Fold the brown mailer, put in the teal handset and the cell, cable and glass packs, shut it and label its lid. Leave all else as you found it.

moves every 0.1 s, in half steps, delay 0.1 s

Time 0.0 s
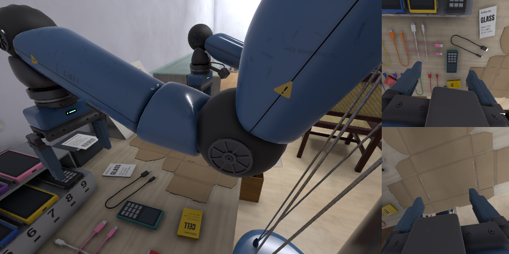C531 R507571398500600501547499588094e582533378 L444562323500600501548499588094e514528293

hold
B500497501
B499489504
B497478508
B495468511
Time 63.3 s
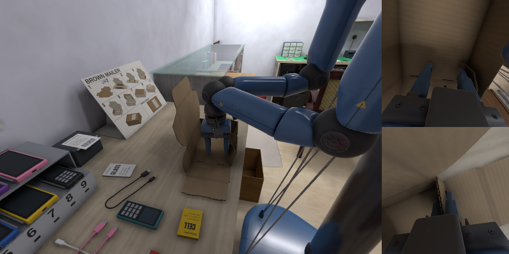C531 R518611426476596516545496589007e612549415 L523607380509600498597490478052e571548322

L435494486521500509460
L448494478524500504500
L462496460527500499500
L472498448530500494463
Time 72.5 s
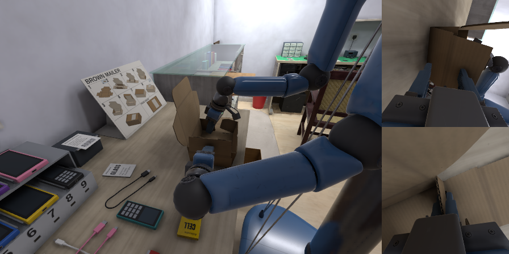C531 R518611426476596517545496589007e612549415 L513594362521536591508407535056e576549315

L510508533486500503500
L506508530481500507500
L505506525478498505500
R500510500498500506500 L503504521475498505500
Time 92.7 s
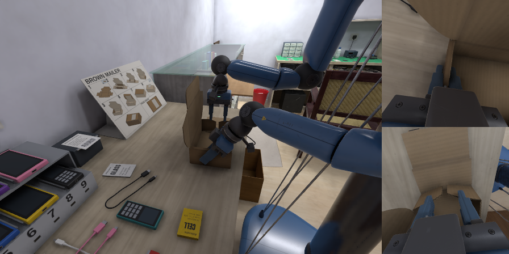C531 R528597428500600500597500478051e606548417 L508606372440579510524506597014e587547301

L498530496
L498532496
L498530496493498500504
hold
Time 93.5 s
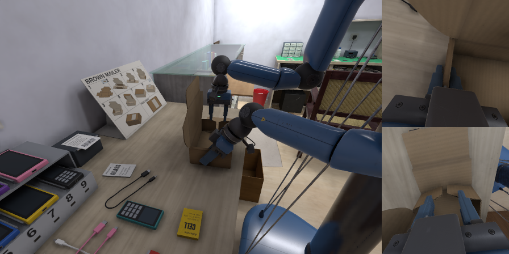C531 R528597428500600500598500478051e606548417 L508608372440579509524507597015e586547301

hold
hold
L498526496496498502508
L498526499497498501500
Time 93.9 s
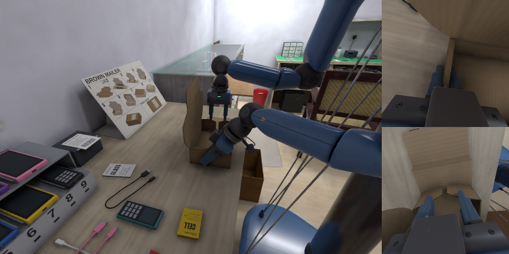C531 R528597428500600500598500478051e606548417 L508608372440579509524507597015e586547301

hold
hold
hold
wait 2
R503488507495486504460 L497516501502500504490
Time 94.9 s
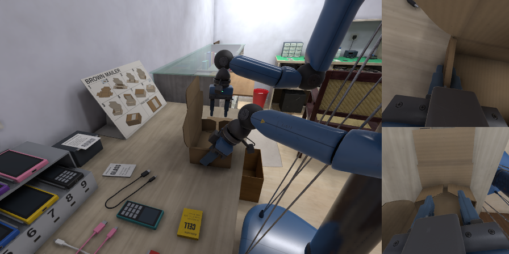C531 R528592430495600495600505494044e609548417 L509609373442581513523501597013e587547301

R503490531490470515471 L497506501502500504493
R503492531492470516500
R506494530492470516500
R507494529492470516500
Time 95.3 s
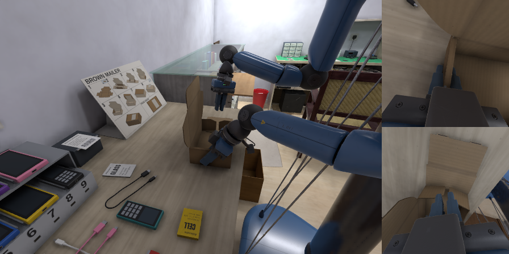C531 R529589437485598485597517516010e612549417 L509609373443581515523499597013e588547300

R505492529491470518500
R505496529492470519500
R503500531494472520500
R503504531496474521500
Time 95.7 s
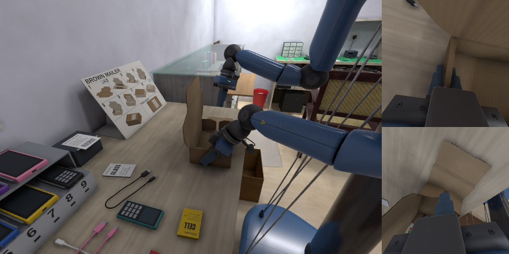C531 R531587443476594474587532537000e613549418 L509609373443581515523499597013e588547300

R504504534497474522500
R505506532496474524500
R506506530496474524500
R506508530496474524500
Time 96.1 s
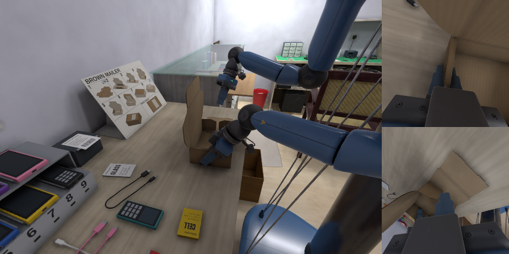C531 R532588450466587465571548552000e612548419 L509609373443581515523499597013e588547300

R505508532496474524500
R505510532496476524500 L497508501505498503500
R505514529495478526500 L497508498512498500500
R504522527492480526500 L497506498517498499500
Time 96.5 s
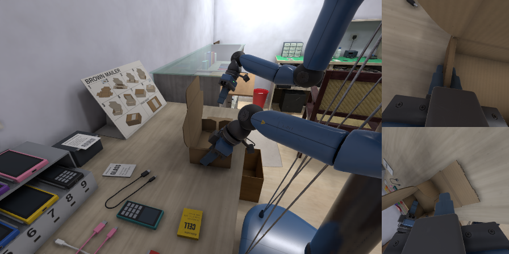C531 R534590458457578454546563563000e610548424 L509609373443581516523497597013e589547300

R502530526490482527500 L497506498519498500500
R501536524488484528500 L498506499519500500500
R500540522488486526500 L497504498517498499500
R498548513488490518500 L497504498514498500500
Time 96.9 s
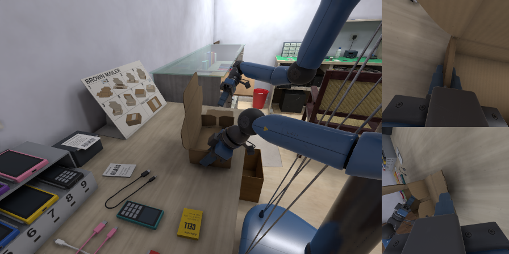C531 R535596462450565443526574562000e607547430 L509608372445580526523485596013e592546298

R497552505488494514500 L498504499512500500500
R497534501 L497504501508500503500
R498512499499500502500
hold
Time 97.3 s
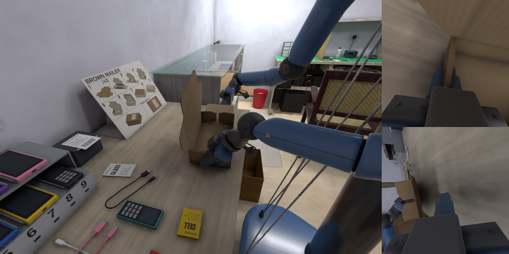C531 R534605464446554435513581557000e603545439 L508608372447578532523477595013e594545298

hold
R498486484
R495472468498500499500
R491470458
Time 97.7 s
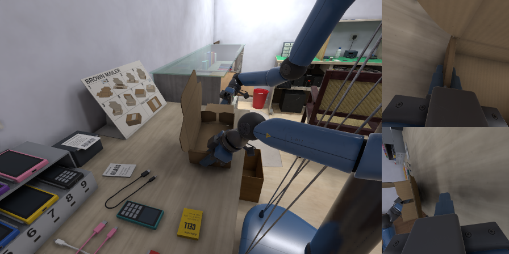C531 R534603462446554435513581557000e605546435 L508608372447578532523477595013e594545298

R489470462497500501500
R492472476494500501500 L498506499497498505500
R497474491494500501500 L497506501488498507500
R497480491494500501500 L499506502483500508500
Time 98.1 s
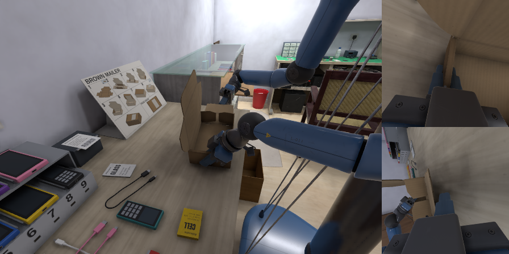C531 R532597455446553434513582555000e607547430 L508608372446578531522478595013e594545298

R495486485494500501500 L499506502480500508500
R494496480492500502500 L499504502479500510500
R494502477489500502500 L499504502480500508500
L499504502487500506500
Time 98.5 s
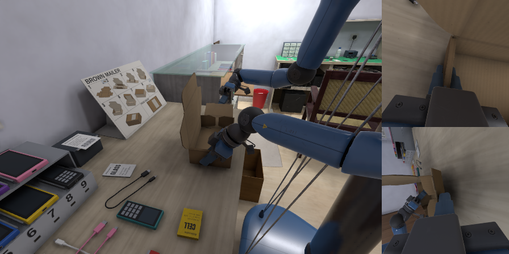C531 R531594452446549432513585551000e608547429 L509608372443580519523492597013e590546299

R498502496496500502500
R498500499499500502500
hold
R499500497500500500540
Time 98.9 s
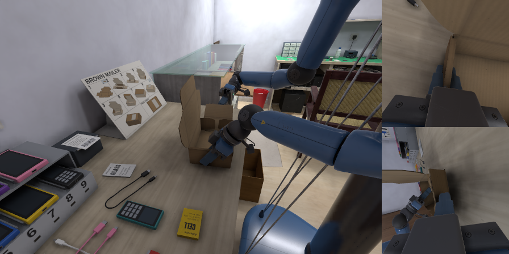C531 R531595450445546430512587548000e608547429 L509608373442580515523498597013e588547300

R497500491494500501540 L497506501497500505500
R494500484492498502540 L497506501495500504500
R493500478491498503540 L497506501497500505500
R491500477489500502540 L498506499497500505500
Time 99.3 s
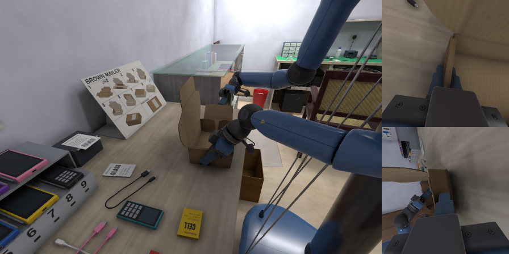C531 R530595448445543428510589545012e607547429 L509609373442580513523501597013e587547301

R491502477490500501540
R491500477492500502533
R493496471492500502500
R492490466493500503500
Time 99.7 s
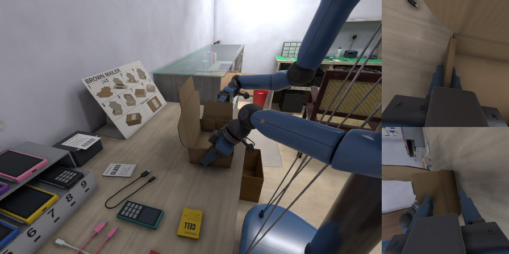C531 R528595443445536425509592538067e607547427 L509609373442580513522501597013e587547301

R491490463497500501500
R493492464501500498500
R493494464508500498500
R493498464513500499500
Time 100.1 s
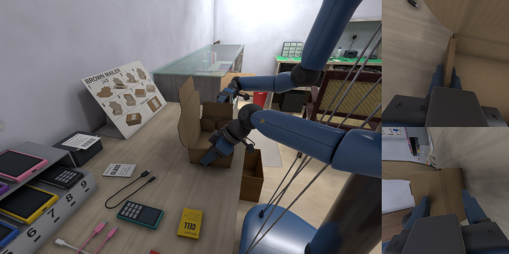C531 R527593436444535425509593536067e610548424 L509609373442580513522501597013e587547301

R492500468516500498500
R492502473519500496500
R495504475520500494500
R495506478522500495500
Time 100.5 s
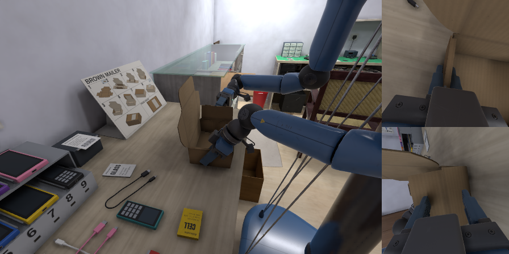C531 R525593428446547431511586549066e616549417 L509609373442580513523501597013e587547301

R496506481522500495500
R497508483523500494500
R495508485523498494500
R494508487522498495500
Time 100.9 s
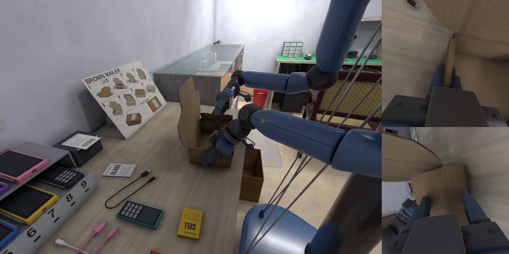C531 R524594425447559439515577562066e619549414 L509609373442580513523501597013e587547301

R496506492514500497500
hold
hold
R498498499511502498481
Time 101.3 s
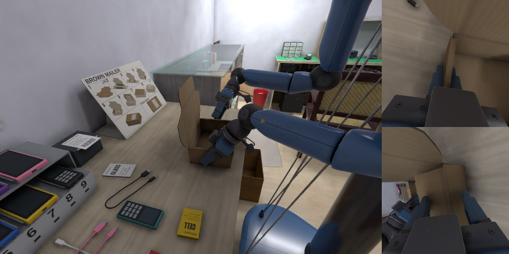C531 R524595423449566445516570570066e621549413 L509609373442580513523501597013e587547301

R498494496523502498500
R496492495530504498500
R496494495533506500500
R497500498533504500500
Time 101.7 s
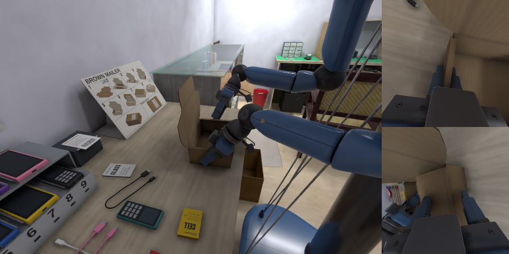C531 R523593422449576459519556581049e626548411 L509609373442580513523501597013e587547301

R496506499533504500500
R496508499533504500500
R494508501532504502500
R492508502531502504500
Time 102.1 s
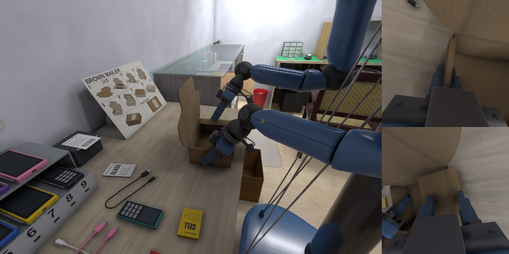C531 R522594422448583481521534592048e631548412 L509609373442580513523501597013e587547301

R494510501529502503500
R493508503527502503500
R495508504524502504500
R497510505521502504500
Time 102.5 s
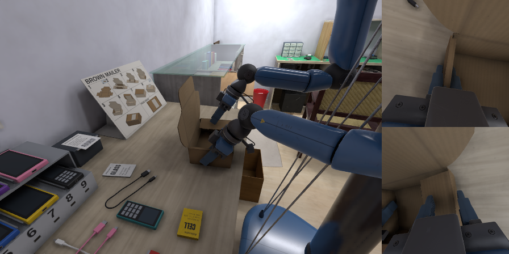C531 R521596422445584500522514596048e633547414 L509609373442580513522501597013e587547301

R497510505518502505500
R497508505511500502500
R498506503504500501500
hold
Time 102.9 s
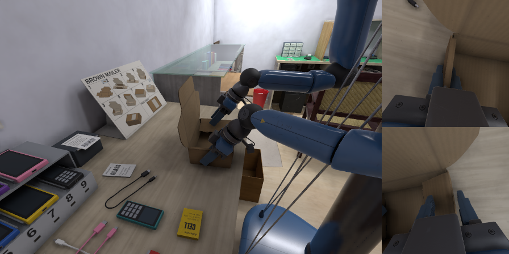C531 R521597423443582509522505597048e634547415 L509609373442580513522501597013e587547301

hold
R501514513504500501466
R505522522509500504500
R505524518508502503500
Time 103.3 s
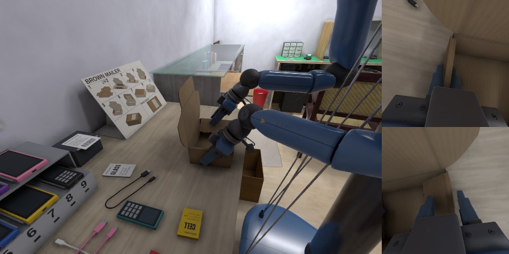C531 R521598424442581511522502598048e635547414 L509609373442580513522501597013e587547301

R502522508504502501500
R498516503504500498500
R498512503
R498518506504500498500
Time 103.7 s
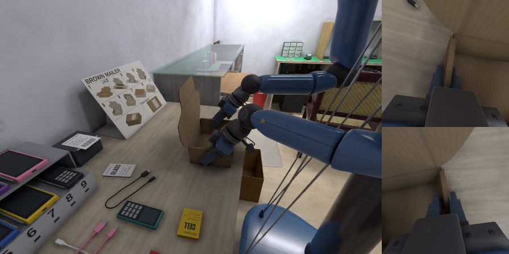C531 R521601425441579514522499597020e636547415 L509609373442580513522501597013e587547301

R497526508508502496500
R496536509511502495494
R495544511512502493500
R496546514512504493500
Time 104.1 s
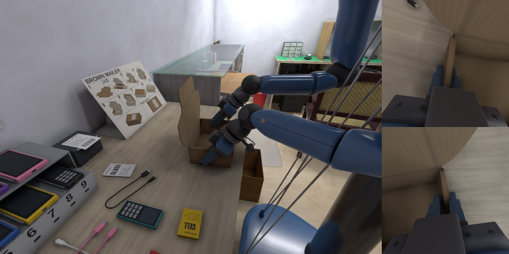C531 R521601425440579516521497598020e635547415 L509609373442580513522501597013e587547301

R497548515512504493500
R499550516
R499554516
R501558517
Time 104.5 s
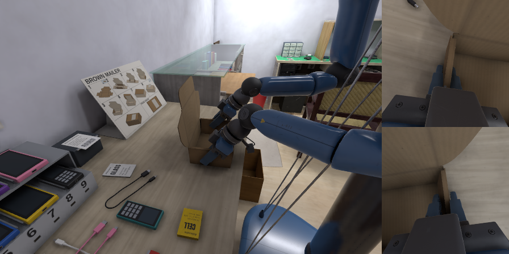C531 R521602425440578517520494598022e635547415 L509609373442580513522501597013e587547302

R501562517507506490500
R492504504498500499500 L492504504498500499500
hold
R491506503504500498500 L495504504
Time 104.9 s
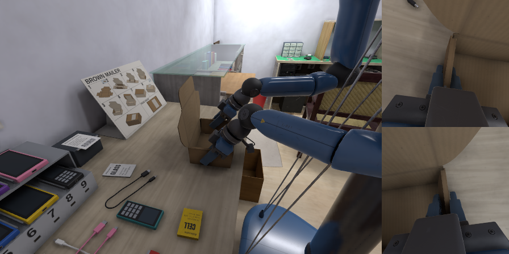C531 R520602425438577515520497598018e636547415 L508609373442581513523500597013e587547301

hold
hold
R501506498504502498509
L501504503500500500500
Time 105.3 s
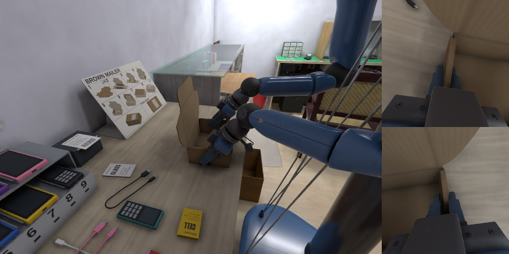C531 R520602425438577516520496598018e635547415 L508609373442581513522501597013e587547302

R499506497
hold
R499506497502502497500
R500512500499502494500
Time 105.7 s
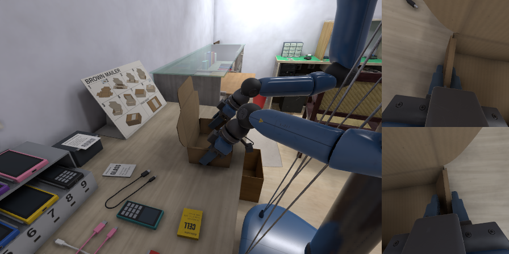C531 R520603425438577517520495598028e635547415 L508609373442581513522500598013e587547301

R499520502494504494500
R500524500494504494500
R498520499496504495500
R498514499495502497500
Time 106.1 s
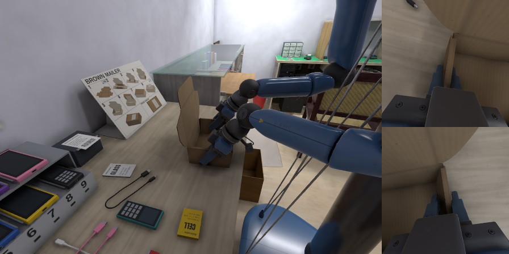C531 R520605425441579517522496597028e633547415 L508609373443581513522501598013e587547302

R498508499
hold
R500504500
R500504500503500499490
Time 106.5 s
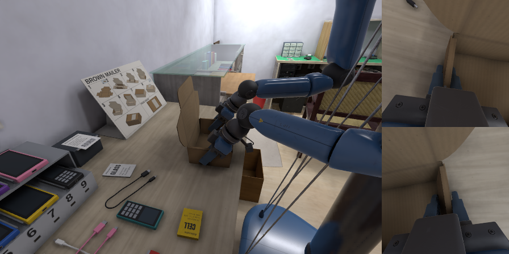C531 R519607425442580515523498597028e633547415 L508609373443581513522500598013e587547302

R502502508509500497490
R503500517515502495490
R503498514511502498500
hold
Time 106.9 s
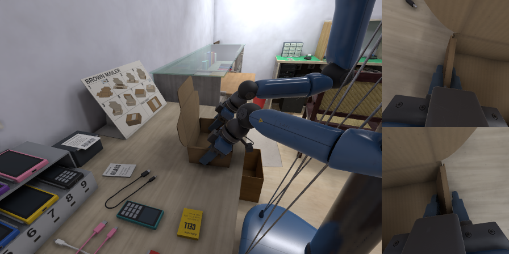C531 R520606426443580520522491597023e632547415 L508609374443581513522500597013e586547302

R501502506504502498490
R501502503506502499490
hold
R501500503503500499500
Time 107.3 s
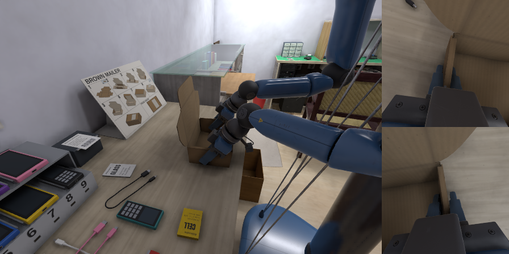C531 R520606427444580521523490597020e633547415 L508609374443581513523500597013e586547302

hold
hold
R499502502
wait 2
R499502502503502499508
hold
R500504500
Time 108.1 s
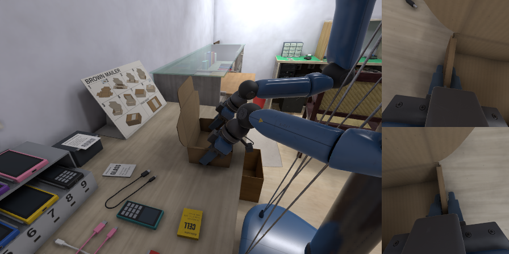C531 R520606427443580520522491597015e633547415 L508609374443581513523500597013e587547302

R500508500
R500514500
R500520500
R500522500
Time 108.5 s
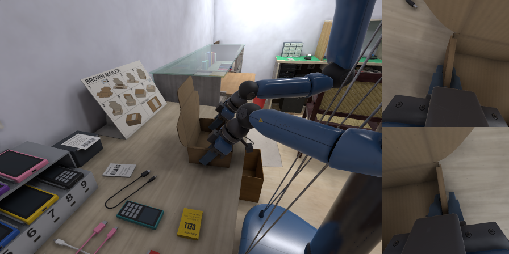C531 R520607427443580521523491597016e633547415 L508609373443581513523500597013e587547302

R500522500
R500520500
hold
hold
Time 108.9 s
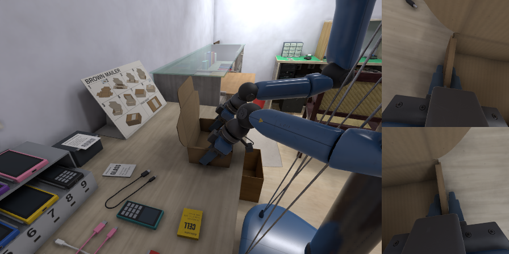C531 R520608427443580521523491597017e632547415 L508609373443581513522500597013e587547302

R500512500503500499518 L498502499499500502540
R500508500 L497500501499500502540
R500506500 L499498502499500502540
R501496498 L502492501499500502540
R512462496 L510462499500500500536
